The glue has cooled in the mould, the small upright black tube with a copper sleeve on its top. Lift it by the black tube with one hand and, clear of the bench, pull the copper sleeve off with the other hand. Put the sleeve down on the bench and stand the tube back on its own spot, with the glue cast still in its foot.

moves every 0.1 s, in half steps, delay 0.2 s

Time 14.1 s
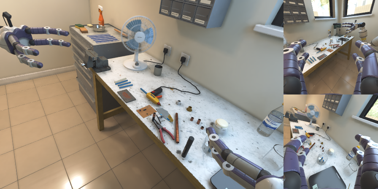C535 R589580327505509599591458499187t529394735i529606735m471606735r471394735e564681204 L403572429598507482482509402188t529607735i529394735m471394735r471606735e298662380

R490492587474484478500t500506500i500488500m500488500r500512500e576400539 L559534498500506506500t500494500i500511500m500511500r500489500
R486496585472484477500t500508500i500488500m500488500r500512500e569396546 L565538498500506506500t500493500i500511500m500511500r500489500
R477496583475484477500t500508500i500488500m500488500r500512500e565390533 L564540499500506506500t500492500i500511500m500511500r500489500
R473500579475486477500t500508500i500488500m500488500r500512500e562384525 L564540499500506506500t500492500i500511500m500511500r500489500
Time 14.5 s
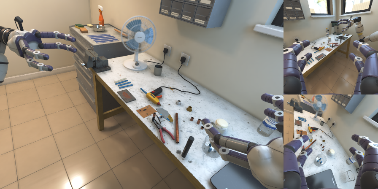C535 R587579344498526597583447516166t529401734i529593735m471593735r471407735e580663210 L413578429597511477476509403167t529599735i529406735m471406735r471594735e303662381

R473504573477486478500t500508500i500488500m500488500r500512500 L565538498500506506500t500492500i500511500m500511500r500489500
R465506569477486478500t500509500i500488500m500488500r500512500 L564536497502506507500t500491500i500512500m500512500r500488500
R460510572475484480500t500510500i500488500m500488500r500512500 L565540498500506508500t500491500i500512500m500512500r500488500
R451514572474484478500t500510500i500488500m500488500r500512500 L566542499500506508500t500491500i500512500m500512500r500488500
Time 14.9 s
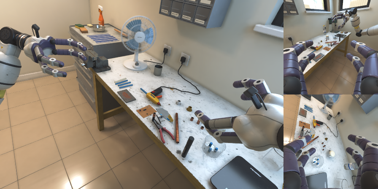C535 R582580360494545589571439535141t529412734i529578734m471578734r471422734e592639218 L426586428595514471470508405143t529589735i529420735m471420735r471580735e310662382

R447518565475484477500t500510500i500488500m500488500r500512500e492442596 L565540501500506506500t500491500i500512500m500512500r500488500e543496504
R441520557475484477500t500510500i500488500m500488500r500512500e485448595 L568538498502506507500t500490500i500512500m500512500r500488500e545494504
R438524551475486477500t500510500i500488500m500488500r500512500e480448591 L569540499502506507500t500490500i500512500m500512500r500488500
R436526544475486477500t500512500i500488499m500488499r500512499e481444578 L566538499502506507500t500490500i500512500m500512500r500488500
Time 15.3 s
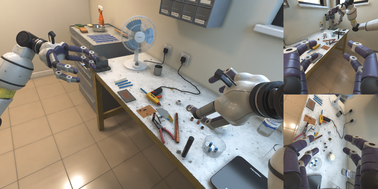C535 R573584373493562578556437555113t529425734i529564734m471564734r471436734e593625237 L440594428592519465463507407117t529577735i529434735m471434735r471566735e319660384

R433530539472484477500t500512500i500488492m500488492r500512492e489428561 L566538497502506507500t500489500i500512500m500512500r500488500
R430534533472484477500t500512500i500488485m500488485r500512485e497414544 L569542496500506508500t500488500i500512500m500512500r500488500
R433536525474486478500t500512500i500487478m500487478r500513478e498408534 L566540499500504508500t500488500i500512500m500512500r500488500
R431538515474484478500t500512493i500489484m500489484r500510484e495410531 L568538498502504507500t500488500i500513500m500513500r500487500
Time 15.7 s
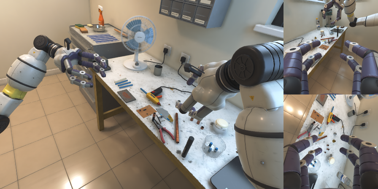C535 R560590383497577564538442572083t529439734i529548732m471548732r471452732e590612253 L454603427588523459457505410089t529564735i529449735m471449735r471551735e329657385

R431542509474482478500t500512486i500490491m500490491r500510491e491414530 L569540499502504507500t500487500i500513500m500513500r500487500
R435548505472482480500t500511481i500498498m500498498r500502498e485416533 L569540499502506507500t500487500i500513500m500513500r500487500
R439552506470484483500t500512484i500496500m500496500r500504500e479416537 L569540499503506508500t500487500i500512500m500512500r500488500
R452562516467486488500t500510490e469426548 L566540499503504508500t500487500i500506500m500506500r500494500
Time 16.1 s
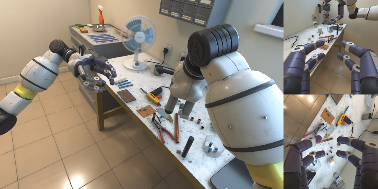C535 R547599386505588548520452585052t529456727i529533711m471533711r471467711e588594261 L468611426585527454451503413058t529548735i529464735m471464735r471536735e338654386

R465568528464488494500t500508495e458434556 L562536501502504507500t500487500i500504500m500504500r500496500e521486498
R483572539465492503500t500498501i500494498m500494498r500506498e452442559 L555530500502502507500t500498499i500503499m500503499r500496499e537480502
R497574547466496507500t500502500i500499500m500499500r500501500e447448562 L547530500502502507500t500492497i500515495m500515495r500485495
R508560544473500508500e449458557 L541518500502502504500t500498499i500503499m500503499r500498499
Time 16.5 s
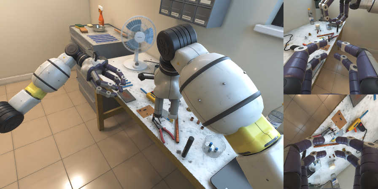C535 R537612388512596527507472596034t529469711i529529711m471529711r471470711e581577271 L481619425580530449446502416031t529531735i529474735m471474735r471526735e348648387

R508550535479500508500i500502501m500502501e455484551 L530518501504500504500t500490498i500510497m500510497r500491497
R507536528487500505500e466500539 L521514501503498503500t500486496i500515494m500515494r500485494
R506528520493500502500i500501500m500501500 L514508500503498503500t500502501i500495502m500495502r500505502
R502512510500500500500 L508504500t500504503i500488504m500488504r500511504
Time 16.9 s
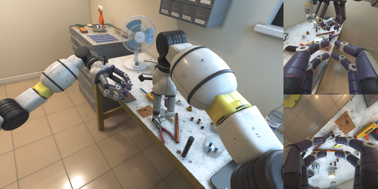C535 R537625396506600503506496600031t529471711i529528711m471528711r471472711e569569284 L490624425577533446443500418017t529525733i529483732m471483732r471518732e356643387

R500504503501500499500 L503500500r500512504
Lt500501501
L499502501500500500500
hold
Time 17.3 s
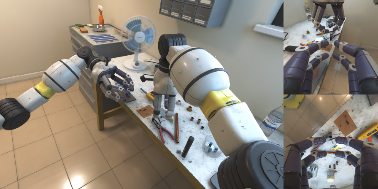C535 R538629398505600499507501600032t529471711i529529711m471529711r471472711e566570288 L492625425577534446443500418020t529524734i529478734m471478734r471522734e357643387

hold
hold
R500514500t500503500i500498500m500498500r500502500
R501530501t500503499i500497499m500497499r500503499
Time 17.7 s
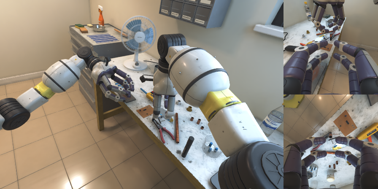C535 R538629398506600499506500600032t529471711i529529711m471529711r471472711e566570288 L492626425577534446443500418022t529524734i529476734m471476734r471523734e357643387

R501548501t500500499i500499500m500499500r500501500
R501554501t500502498i500496498m500496498r500504498 L500500500
R501550499t500499500i500500501m500500501r500500501
R501540499t500502500i500497499m500497499r500503499
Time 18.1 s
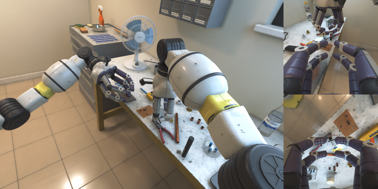C535 R538635398506600499506500600028t529473710i529527710m471527710r471474710e567573288 L492626425577534447443500418022t529524734i529476734m471476734r471523734e357643387

R500526500t500500501i500501501m500501501r500499501
R500516500t500504501i500495500m500495500r500505500
R500510500t500504501
R500506500t500505500
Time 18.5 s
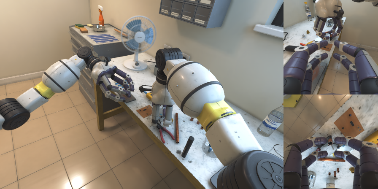C535 R538643398506600499507500600025t529474710i529525710m471525710r471475710e568577287 L492626425577534446443500418022t529524734i529476734m471476734r471523734e357643387

Rt500504500i500495500m500495500r500505500
Rt500504500i500495500m500495500
Rt500503500r500505500
Rt500504500i500495500m500495500r500505500
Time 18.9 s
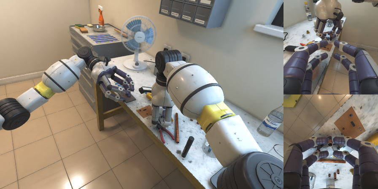C535 R538645398506600499506500600015t529479710i529520710m471520710r471480710e568578287 L492626425577534446443500418022t529524734i529476734m471476734r471523734e357643387

Rt500499500i500501500m500495500r500505500
Ri500501500r500505500
Rm500495500r500505500
Rt500504498i500494498m500496498r500503498
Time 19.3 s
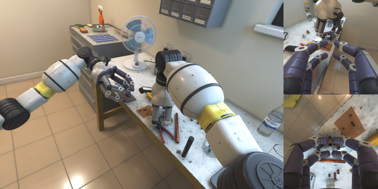C535 R538645398505600499506500600009t529482711i529517711m471514710r471486710e568578287 L492626425577534446443500418022t529524734i529476734m471476734r471523734e357643387

Rt500511494i500484492m500487492r500512492
Rt500517490i500476485m500479485r500521485
Rt500518490i500475484m500477485r500523485
Ri500475485r500523486
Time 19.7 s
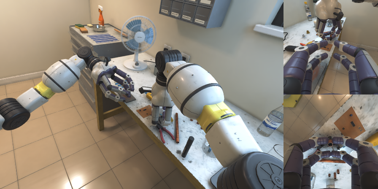C535 R538645398505600499506500600007t529483710i529515710m471511709r471490709e568578287 L492626425577534446443500418022t529524734i529476734m471476734r471523734e357643387

R500498500 L501500499
R500488500 L504494496500498497500
R499476501i500474484m500477486 L508488488501494496500
R496462502501502501500 L513478477505490491500
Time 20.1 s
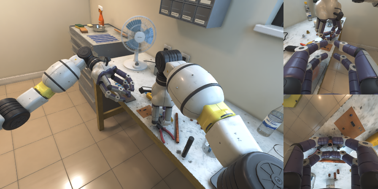C535 R538645398506600499506500600006t529484710i529515710m471510708r471491708e568578287 L492625425577534447443500418022t529524734i529476734m471476734r471523734e357643387

R492456503504504504500 L519466468507486487500
R485452510513510510500 L526456458506482481500
R475456518520516514500 L528452452508480480500
R471466522523520516500 L527452451506482479500e496566458
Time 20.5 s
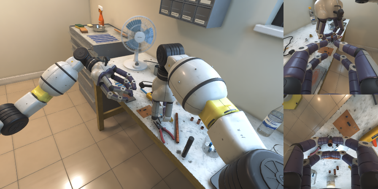C535 R537637399504600502508498600006t529484710i529515710m471510709r471490709e568575287 L496620421583531454450507414022t529524734i529476734m471476734r471523734e355649384

R470476521523520516500 L524456457506484479500e503558459
R474484519520516516500 L520468467505486483500e505546466
R479488513516514515500 L518474473502490486500
R486490509512510511500 L512478481502494489500
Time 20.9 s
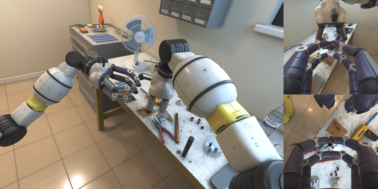C535 R530630404495598517523484596006t529484710i529515710m471510709r471490709e573576282 L502611412592523468464518408022t529524734i529476734m471476734r471523734e353661377

R492496506507506507500 L507490490501498493500
R496498504 L503494497
hold
R500500500501498501500 L500500500499500499500
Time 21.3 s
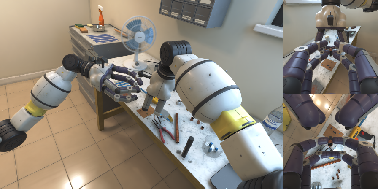C535 R527628406491596525531479593006t529484710i529515710m471510709r471490709e576578279 L504607409595518473469522407022t529524734i529476734m471476734r471523734e354666373

hold
hold
hold
hold
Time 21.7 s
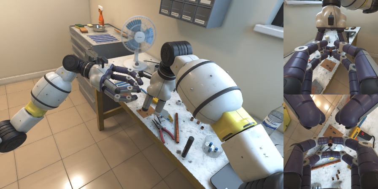C535 R527628406490596526530478593006t529484710i529515710m471510709r471490709e576579278 L504606409595517473470521407022t529524734i529476734m471476734r471523734e354666373

L510502495
L521502492
L536504488
L546506486
L548508484
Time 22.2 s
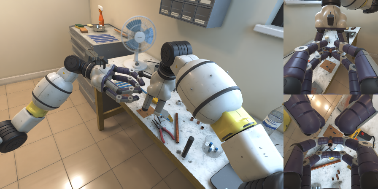C535 R527628406490596525530479593006t529484710i529515710m471510709r471490709e576579278 L507607408595517473469521407022t529524734i529476734m471476734r471523734e355666373

L543506486e531498488
L534506490
L528508491
L520508497
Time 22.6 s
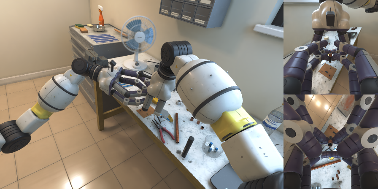C535 R527628406490596525530479593006t529484710i529515710m471510709r471490709e576579278 L516608405594517472469521407022t529524734i529476734m471476734r471523734e361664371

L514506497t500495500i500505500m500505500r500495500
L508502497r500496500
L506502497t500495500i500505500m500505500r500496500
Lt500495500i500505500m500505500r500496500
